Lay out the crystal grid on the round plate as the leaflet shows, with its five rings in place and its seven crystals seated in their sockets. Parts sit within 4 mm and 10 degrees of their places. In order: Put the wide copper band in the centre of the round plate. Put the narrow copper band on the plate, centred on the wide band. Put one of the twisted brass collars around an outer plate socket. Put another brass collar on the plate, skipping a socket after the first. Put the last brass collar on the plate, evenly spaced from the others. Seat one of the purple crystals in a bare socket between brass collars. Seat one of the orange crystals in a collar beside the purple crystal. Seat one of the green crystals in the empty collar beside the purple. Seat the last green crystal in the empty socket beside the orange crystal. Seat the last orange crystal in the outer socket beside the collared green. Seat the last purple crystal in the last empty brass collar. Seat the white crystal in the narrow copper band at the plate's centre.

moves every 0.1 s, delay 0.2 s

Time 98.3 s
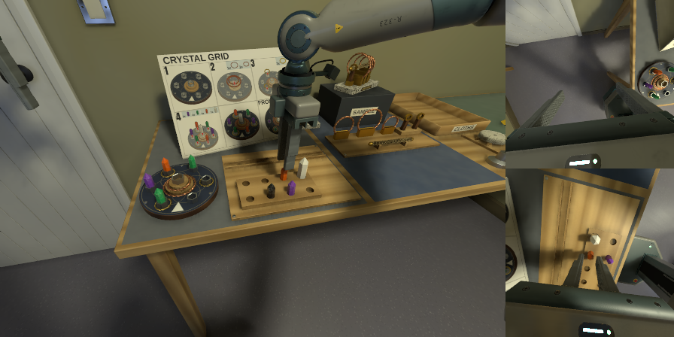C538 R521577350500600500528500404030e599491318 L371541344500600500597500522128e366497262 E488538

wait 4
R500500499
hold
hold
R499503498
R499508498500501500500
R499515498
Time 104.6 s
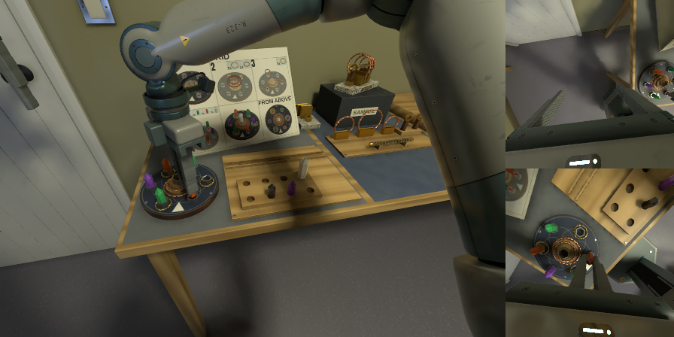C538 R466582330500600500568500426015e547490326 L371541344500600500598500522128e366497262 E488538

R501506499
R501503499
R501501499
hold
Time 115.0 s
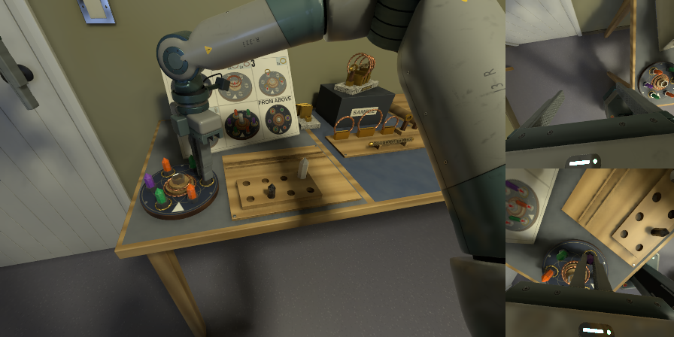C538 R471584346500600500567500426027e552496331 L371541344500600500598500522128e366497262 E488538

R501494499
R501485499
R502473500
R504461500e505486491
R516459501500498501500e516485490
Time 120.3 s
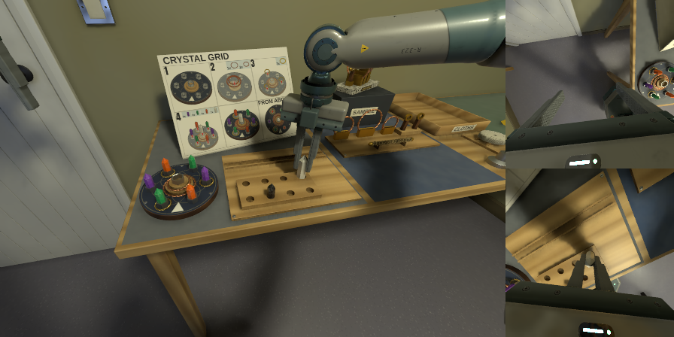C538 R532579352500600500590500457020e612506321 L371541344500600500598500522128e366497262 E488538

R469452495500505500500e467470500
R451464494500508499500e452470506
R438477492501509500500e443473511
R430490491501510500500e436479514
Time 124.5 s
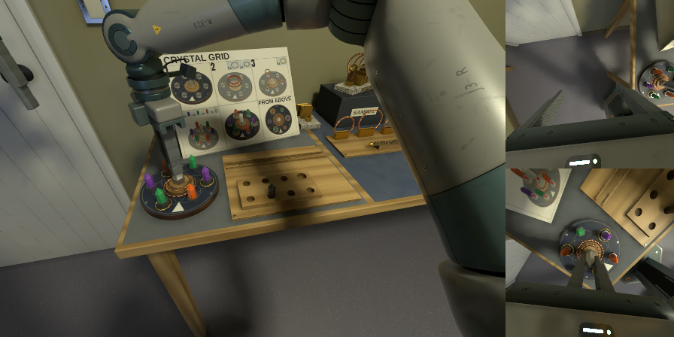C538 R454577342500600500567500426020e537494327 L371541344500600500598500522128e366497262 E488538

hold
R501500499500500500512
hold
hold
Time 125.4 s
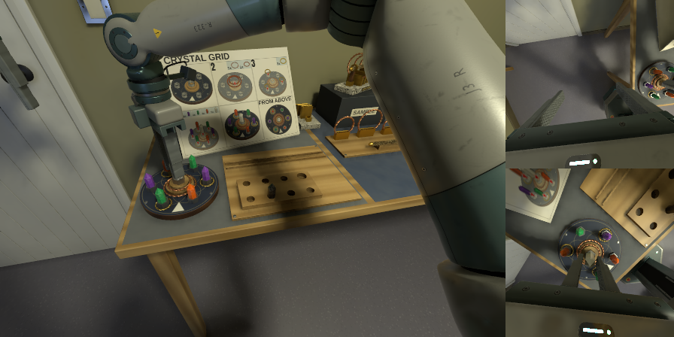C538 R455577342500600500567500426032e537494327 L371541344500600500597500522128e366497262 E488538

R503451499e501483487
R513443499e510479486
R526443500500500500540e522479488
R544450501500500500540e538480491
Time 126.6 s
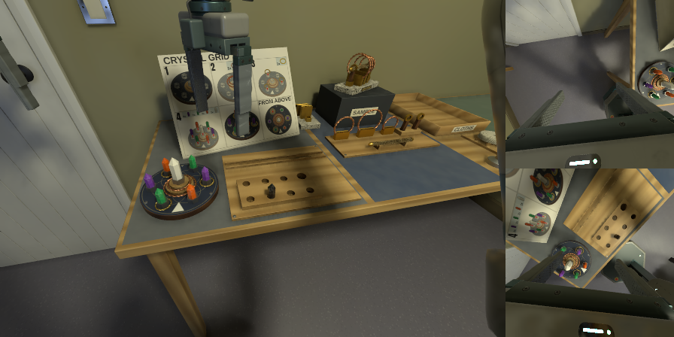C538 R492544344499600501567501426128e573481318 L371541344500600500598500522128e366497262 E488538

hold
hold
R502499499
hold
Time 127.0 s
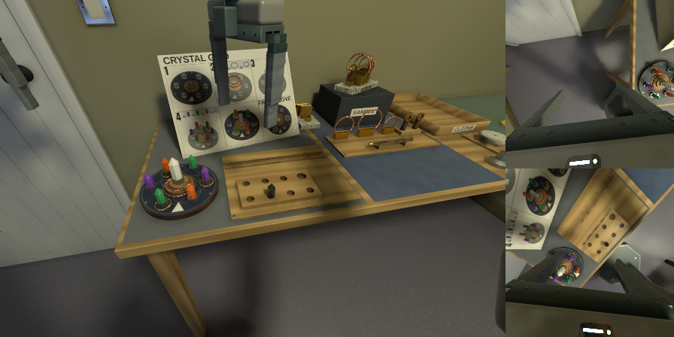C538 R497542344500600500567500426128e578481316 L371541344500600500597500522128e366497262 E488538

hold
hold
hold
hold
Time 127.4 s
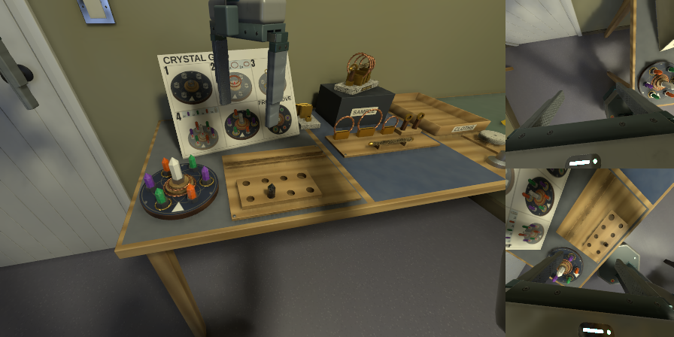C538 R497542344500600500567500426128e578480316 L371541344500600500598500522128e366497262 E488538

hold
hold
hold
hold
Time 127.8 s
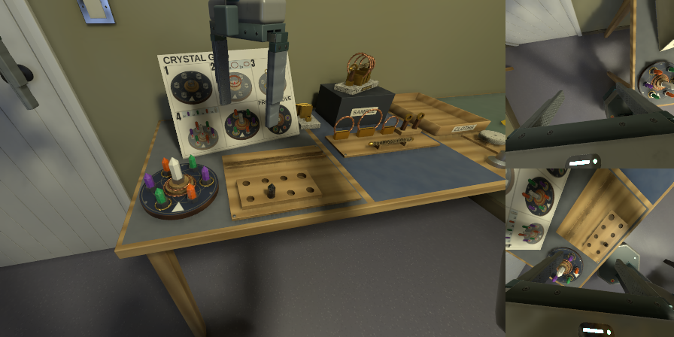C538 R497542344500600500567500426128e578480316 L371541344500600500598500522128e366497262 E488538

done
